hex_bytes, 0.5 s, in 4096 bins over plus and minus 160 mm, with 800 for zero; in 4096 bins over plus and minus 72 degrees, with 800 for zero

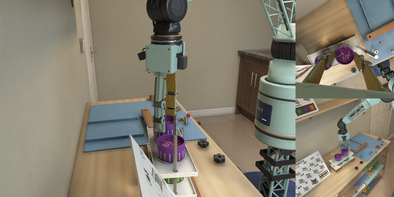R 48 314 717, -1 100 1, 43 0 90, 78. Camera 486, -1 32 95, 100 3 0

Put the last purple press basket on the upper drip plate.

7F47FF8277FD7FA8079AD
